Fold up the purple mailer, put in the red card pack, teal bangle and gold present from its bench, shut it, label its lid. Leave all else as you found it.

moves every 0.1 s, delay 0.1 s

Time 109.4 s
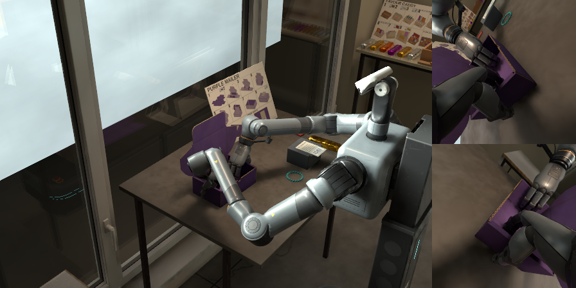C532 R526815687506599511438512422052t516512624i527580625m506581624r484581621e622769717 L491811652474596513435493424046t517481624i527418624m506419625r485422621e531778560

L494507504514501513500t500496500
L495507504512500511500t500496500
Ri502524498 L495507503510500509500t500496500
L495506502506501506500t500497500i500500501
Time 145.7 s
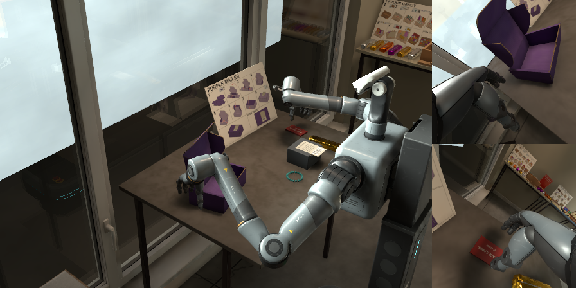C532 R598797789500600500569500572073t517502624i528591625m506591625r483592621e662759730 L480785610502600498542497409093t516508623i529398625m506399625r483399621e542772529

R497530501
R498532500500499500500
R499529500
R500522500
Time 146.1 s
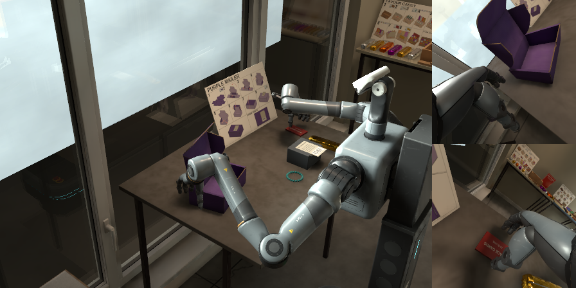C532 R597808789500600500568500573073t517502624i528591625m506591625r483592621e661763729 L480785610502600498542497409093t516508623i529398625m506399625r483399621e542772529

R500517500
R500512500
R500508500
hold
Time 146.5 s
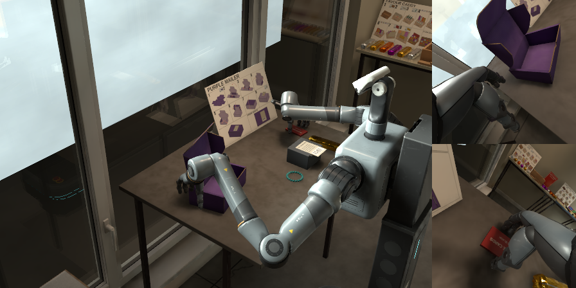C532 R597816789500600500568500573073t517502624i528591625m506591625r483592621e660766728 L480785610501600498542497409093t516508623i529398625m506399625r483399621e542772529

hold
hold
Rt500505500i500495500m500495500r501494500
hold
Rt500505500i500495500m500495500r501494500
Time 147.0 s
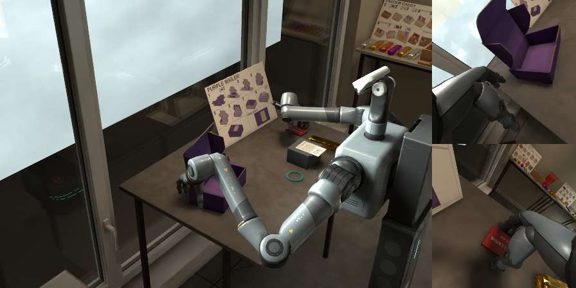C532 R597817789500600500568500573068t517504624i527588625m506589625r484589621e660766728 L480785610502600498542497409093t516508623i529398625m506399625r483399621e542772529

Rt500505500i500495500m500495500r500495500
Rt500505500i500495500m500495500r500495500
Rt500505500i500495500m500495500r500495500
Rt500504500i500495500m500495500r500495500
